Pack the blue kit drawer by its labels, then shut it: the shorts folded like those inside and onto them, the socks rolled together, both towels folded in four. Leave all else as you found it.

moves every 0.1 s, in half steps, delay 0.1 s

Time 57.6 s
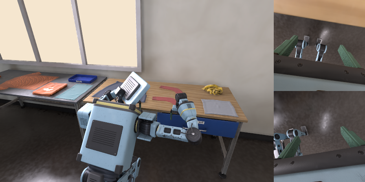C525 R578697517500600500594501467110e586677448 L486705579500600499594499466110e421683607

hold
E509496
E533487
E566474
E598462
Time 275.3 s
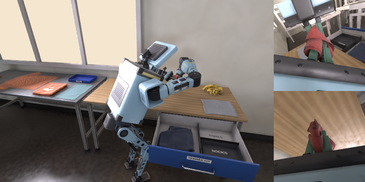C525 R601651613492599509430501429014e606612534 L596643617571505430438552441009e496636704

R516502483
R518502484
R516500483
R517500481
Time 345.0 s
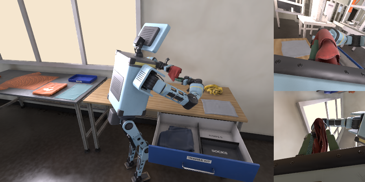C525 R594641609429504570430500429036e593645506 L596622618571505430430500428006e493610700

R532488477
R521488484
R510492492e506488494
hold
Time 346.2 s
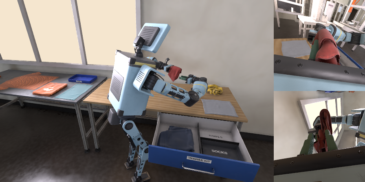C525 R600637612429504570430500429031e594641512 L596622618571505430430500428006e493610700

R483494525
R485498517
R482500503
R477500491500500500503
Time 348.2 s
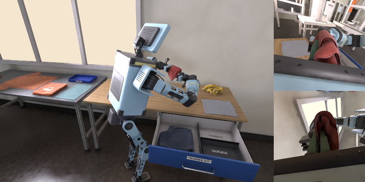C525 R582636622429504570430500429007e593644513 L596622618571505430430500428006e493610700

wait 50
R500506500
R501514498
R502520497
R502524497
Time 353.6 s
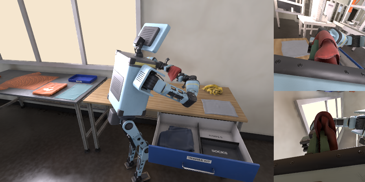C525 R582638621429504570430500429007e592645513 L596622618571505430430500428006e493610700

R505532496
R505536496
R505538496500500500494
R506542494
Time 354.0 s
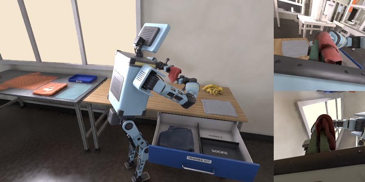C525 R583644621429503570430500428006e591648513 L596623618571505430430500428007e493610700

R506544494
R504548493
R504554493
R503558495
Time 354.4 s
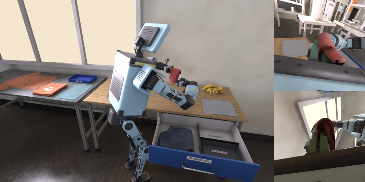C525 R585650619429500570430501429006e588651513 L596624618572505430430501428007e493611700

R503560495 L500482500497500501500
R503536495
R502524497 L500504500
R501520498
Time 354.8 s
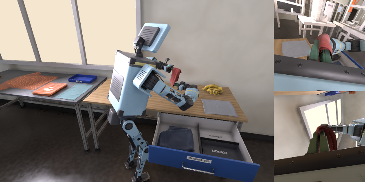C525 R585659618429503570430500428006e587653513 L596622618572505430430501428006e493610700

hold
hold
hold
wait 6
R501498498498500499524e507490495
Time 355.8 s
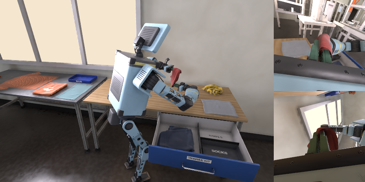C525 R585660618428503570430500428006e586654514 L596622618572505430430500428006e493610700

R501492498
R504494498
R507494495
R509496492
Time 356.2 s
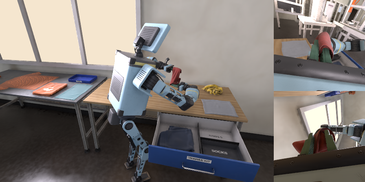C525 R586659618428503570430500428030e587652513 L596622617572504430430500428006e493610700

R509498492
R511500490
R512500488
R513498486
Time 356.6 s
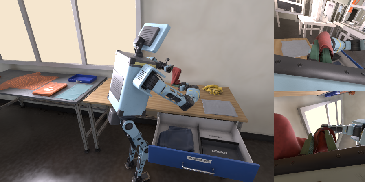C525 R588659616428503570430500428030e588652512 L596622617572505430430500428006e493610700

R514498485
R515498483
R515498483
R517496482
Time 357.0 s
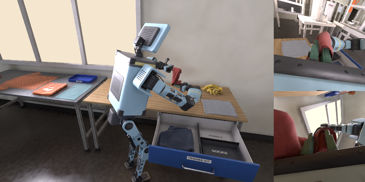C525 R591659613429504570430500428030e588651510 L596622617572505430430500428006e493610700

R518496481499502497500
R519498479494504490500
R519500476488504481500
R519498476485504475500
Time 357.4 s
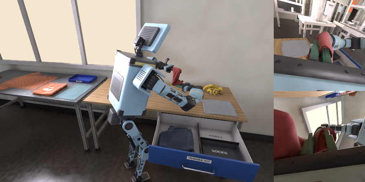C525 R595658608430510571429501430030e591648504 L596622618572505430430500428006e493610700

R520498477483506474500
R521498475481506473500
R520496474481506473505
R519492476482506471500
